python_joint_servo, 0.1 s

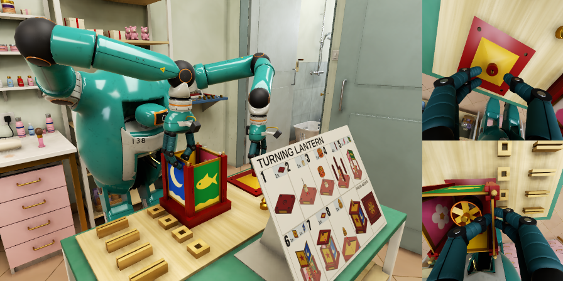R joints 119 45 -95 102 111 -77 165, 424 -54 183, -2 -6 -100, 2 -100 6, 0, tips 0 -8 145, 12 7 146, -12 6 147. L joints 98 80 -95 116 -85 70 -14, 414 281 91, 0 0 -100, 37 -93 0, 38, tips 0 28 145, 12 -27 147, -12 -27 146. Torso joints 471. Base. Camera 1000 -416 459, -74 61 -30, 64 77 -1
right.servo_j([2.080, 0.794, -1.663, 1.782, 1.929, -1.348, 2.871])
right.gripper.move(0.000)
right.move_thumb(0.000, -0.008, 0.145)
right.move_index(0.012, 0.007, 0.146)
right.move_middle(-0.012, 0.006, 0.147)
left.servo_j([1.707, 1.398, -1.665, 2.029, -1.487, 1.214, -0.237])
left.gripper.move(0.038)
left.move_thumb(0.000, 0.028, 0.145)
left.move_index(0.012, -0.027, 0.147)
left.move_middle(-0.012, -0.027, 0.146)
torso.move(0.471)
base.move(0.000, 0.000, 0.000)

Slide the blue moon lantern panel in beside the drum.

right.servo_j([2.060, 0.788, -1.672, 1.789, 1.905, -1.327, 2.882])
right.move_thumb(0.000, 0.013, 0.134)
right.move_index(0.012, -0.007, 0.139)
right.move_middle(-0.012, -0.011, 0.138)
left.move_thumb(0.000, 0.028, 0.146)
